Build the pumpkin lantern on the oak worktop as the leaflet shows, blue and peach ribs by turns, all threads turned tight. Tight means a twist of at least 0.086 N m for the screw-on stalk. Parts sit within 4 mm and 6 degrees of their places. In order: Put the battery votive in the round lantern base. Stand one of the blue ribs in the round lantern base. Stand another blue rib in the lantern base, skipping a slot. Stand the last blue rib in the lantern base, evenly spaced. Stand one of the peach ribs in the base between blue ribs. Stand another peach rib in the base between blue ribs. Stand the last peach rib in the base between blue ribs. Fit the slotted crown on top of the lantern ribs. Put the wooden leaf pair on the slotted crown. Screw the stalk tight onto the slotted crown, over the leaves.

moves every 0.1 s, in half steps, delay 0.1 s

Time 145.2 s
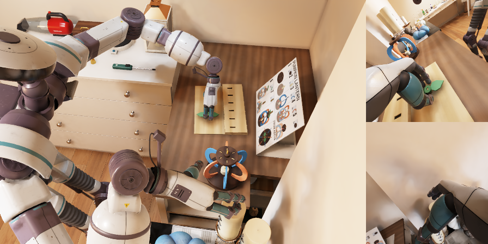C552 R514680346554566551567502426119t521486652i530630654m506630655e432731272 L522803509500600500504500600030t522468653i534417654m509417654e430707569

L500502500t499497500i500504500m500504500
L500502500i500504500m500504500
Lt500497500i499500500m500499500
Lt500497500m500499500
Lt500497500
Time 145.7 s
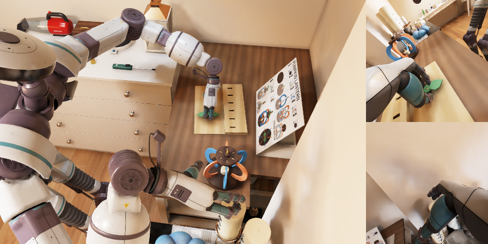C552 R514680346555566551567502426119t521486652i530630654m506630655e432731272 L522804509500600500504500600022t521463653i534421655m509420654e430708569

Lt500497500i500499500
Lt500497500
Lt500499500
Lt500499500i500502500m500502500
Lt500497499i500503499m500503499
hold
Lt500496499i500503499
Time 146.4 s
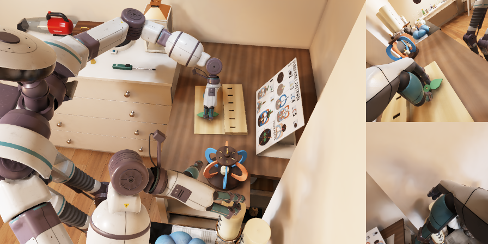C552 R514680346554566551567502426119t521486652i530630654m506630655e432731272 L522804509500600500504500600020t522461653i533420655m509421654e430708569

Li500502500
L500496500
L501476498t500496499
L501450492501496498500e493474510
L504430467501484498500e489464515
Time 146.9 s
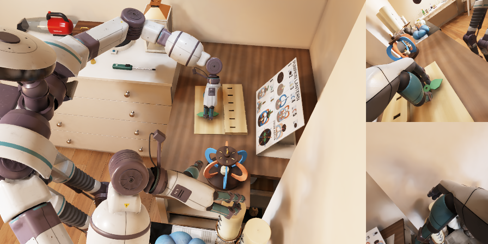C552 R514680346554566551567502426119t521486652i530630654m506630655e432731272 L522802509500600500504500600019t521460653i534421655m509421654e429707569

L507422440500470500500m500502499
L510426419499458502500t501495499i500503499
L516428411500452500500m500503499
L515438404500450500500e506470501
L515444402498448499500t500494499
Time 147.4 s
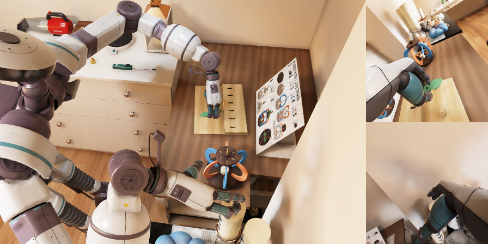C552 R514679346555566551567502426119t521486652i530630654m506630655e432731272 L524783493500600501475499597018t522460653i534421654m509421654e427699572

L515448404499450497500
L513454407499452497500
L514456410498452499500
L515456408498452499500e539524471
L514456405499450497500e548540462
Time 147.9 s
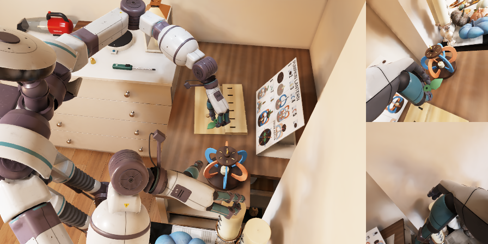C552 R514679346554566551567502426119t521486652i530630654m506630655e432731272 L528769468500600500435499576018t522460653i534421654m510421654e434694569

L515456402501446498500
L518452396501444498500
L518450392501444498500
L516458391501444498500
L515472397501446498500e593508395
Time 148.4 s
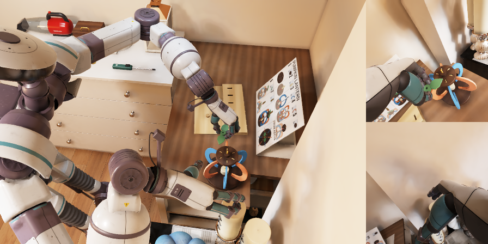C552 R514679346555566551567502426119t521486652i530630654m506630655e432731272 L532757442500600500407500537018t521460653i534421654m510421654e452700554

L514492414501454498500e579506402
L508514447503472499500
L502530477502486501500
L500520496
L500508500
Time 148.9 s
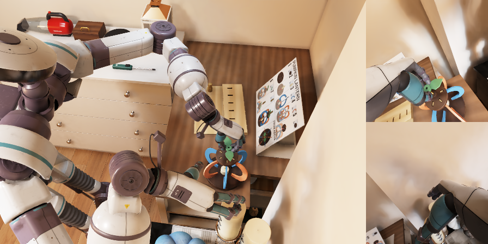C552 R515680346554566551567502426119t521486652i530630654m506630655e433731272 L535756423500600500400500504018t521460653i534421654m510421654e469703535

hold
hold
hold
hold
L499500502500502500500
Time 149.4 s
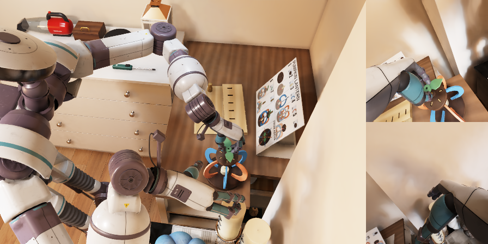C552 R514680346555566551567502426119t521486652i530630654m506630655e432731272 L535757423501600500400501504018t521460653i534421654m510421654e469704534

L499504502499506502500
L499508502498510504500
L498512504500510504500
L500512504500506504500t501494498m499502500
L501512503
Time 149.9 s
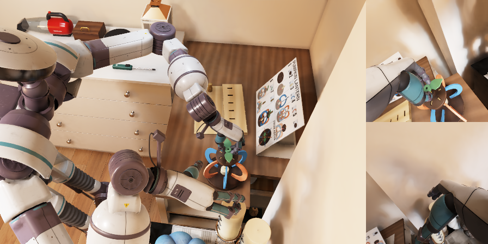C552 R514679346554566551567502426119t521486652i530630654m506630655e432731272 L535758424498600500400498509018t521460653i534421654m510421654e468704535

L500510500
L500512500
L500512500
L500512500
L500512500
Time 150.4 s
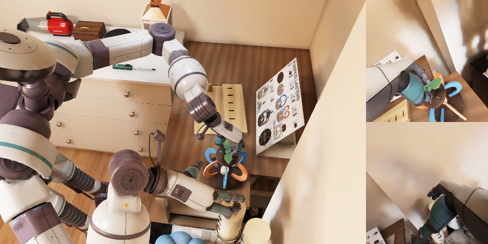C552 R514679346554566551567502426119t521486652i530630654m506630655e432731272 L535762424497600500401497510018t522459653i534421654m509421655e467706536

L500512500
L500512500
hold
hold
Lt501495499
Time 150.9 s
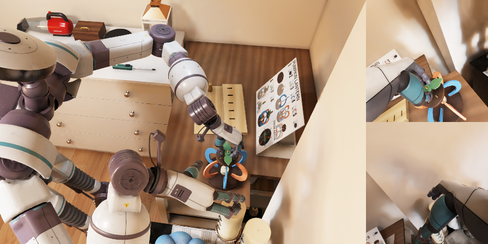C552 R514679346554566551567502426119t521486652i530630654m506630655e432731272 L535764424497600500401497510018t522459653i534421654m509421655e467707535

Lt501498500i500501500m500501500
Lt500501500i499500500m500499500
Li500499500
Lm500499500
Lt500501500i501499500m500499500
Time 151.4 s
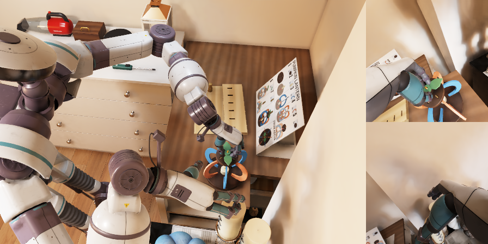C552 R514680346554566551567502426119t521486652i530630654m506630655e432731272 L535764424497600500401497510020t522461653i533420654m509420655e467707535

Li500498500m500498500
Lt500504500i500495500m500496500
Li500496500
Lt500504500i500498500m500498500
Li500502500m500501500
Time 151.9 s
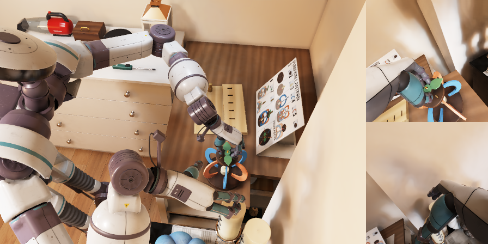C552 R514679346554566551567502426119t521486652i530630654m506630655e432731272 L535764424497600500401497510028t521464653i534416654m509416655e467707535

L499482502t500505500i500499500m500498500
L498456504i500498500e502474505
L498448534500498500500e486466527
L498462578499492502500e461472557
L495486614498488504500e442482577
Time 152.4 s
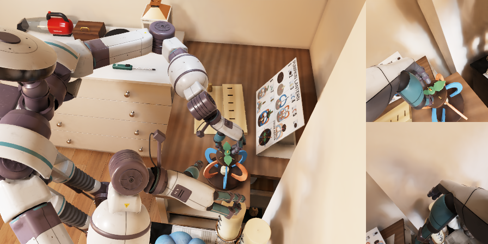C552 R514679346555566551567502426119t521486652i530630654m506630655e432731272 L535757426498600500401498510035t521470653i534414654m509414655e466703538

L494504627498488504500e430490583
L495514629498488504500e426492579
L495520625500488504500e424492573
L496526623501488503500e423494564
L496528623501488503500e423492560
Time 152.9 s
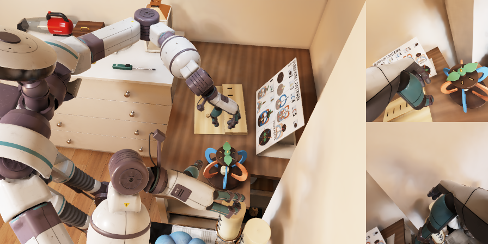C552 R514679346554566552567502426119t521486652i530630654m506630655e432731272 L533758459495600498400495499036t521470653i534414654m509414655e448700558

L495530625500488504500e425492556
L495530625500488504500e424492552
L495530625501488503500e428490544
L497528625499488502500e430486539
L495532625500488504500
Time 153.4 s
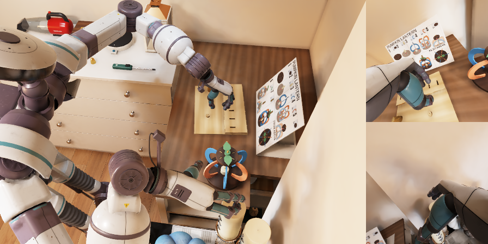C552 R514679346555566552567502426119t521486652i530630654m506630655e432731272 L531765491492600498401492488036t521470653i534414654m509414655e428698572

L496530623500488504500
L496530623501488503500
L495532625501488503500
L496536623501488503500
L496538621499488502500e463488514
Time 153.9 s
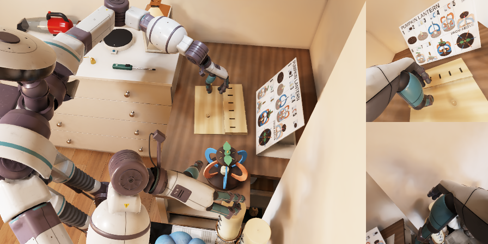C552 R514680346554566552567502426119t521486652i530630654m506630655e432731272 L530774525489599496403489477036t521470653i534414654m509414655e412695580

L495544614501488503500
L497544606501488503500
L496548577
L499544546500496500500
L498532519
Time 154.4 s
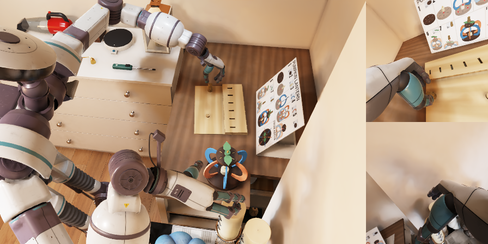C552 R514679346554566551567502426119t521486652i530630654m506630655e432731272 L528785553487599495406486468036t521470653i534414654m509414655e405695582

L500514504
L500502500503500499500
hold
hold
L497516501
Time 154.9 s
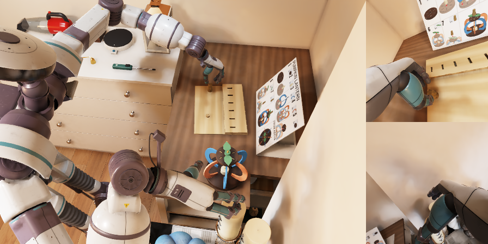C552 R514679346555566551567502426119t521486652i530630654m506630655e432731272 L528790555487599495406486467036t521470653i534414654m509414655e405696582

L496538505500498500500m500501499
L494550504t500496500i500503500m500505499
L496546500t500495500i500505500m500505500
L496534498m500504500
L498516499t500496500i500505500m500504500
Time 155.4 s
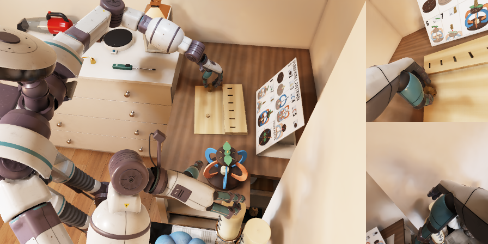C552 R514680346554566551567502426119t521486652i530630654m506630655e432731272 L527798556487599495407486467030t521467653i534417654m509418654e406698581

Li500505500m500505500
L500500500t500497500i500505500
Lt500497500i500505500m500505500
Lt500501500i499500500m500505500
Li500499500m500505500
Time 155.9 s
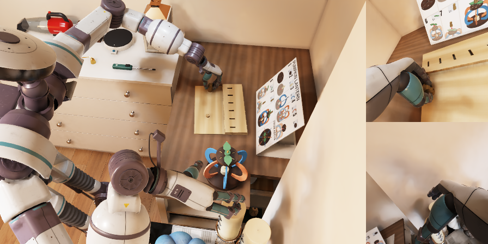C552 R514679346555566551567502426119t521486652i530630654m506630655e432731272 L527800556487599495407487467020t521464653i534423655m509424654e406699581

Lt500499500i500502500m501500500
Lt500494499i500504499m500500499
L500486496500498500500t500493499
L499460487500496500500t501493499m499501499
L503442458500490500500i499504499m500502499e504486500
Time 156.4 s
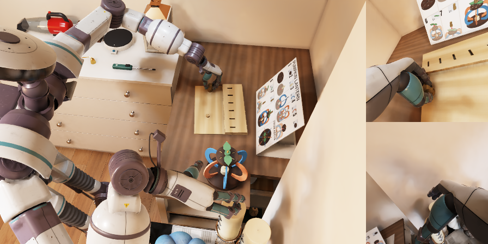C552 R514680346554566551567502426119t521486652i530630654m506630655e432731272 L527800555487599495407486466018t521463653i534424655m509426654e406699581

L505438421502482501500t501493498i499505499m500503499e522490495
L506442393502474501500t501493498e539502487
L506448382503472499500t501492498i499506498m500503499e550508481
L509448381501470498500t501491498m500504499
L507454381500470500500i499507498
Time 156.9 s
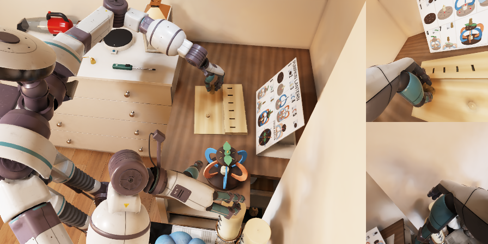C552 R514679346555566551567502426119t521486652i530630654m506630655e432731272 L528784535489599494414488450017t521462653i534423655m509427654e412697579

L508454379500470500500i499506498
L507452376502470501500e589514452
L507454376501470503500e595512444
L509454377499470502500e599510435
L509456377499470502500e598514428
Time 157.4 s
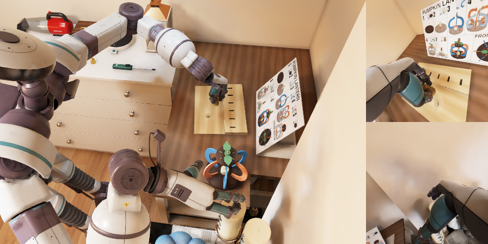C552 R514679346555566551567502426119t521486652i530630654m506630655e432731272 L530772503492599491431489428016t521462653i534424655m509427654e433701569

L507456376500470500500e599512419
L507456376502470501500e599508411
L507456376501470503500e599478406
L508454374499470502500e599436402
L508456374499470502500e596408398
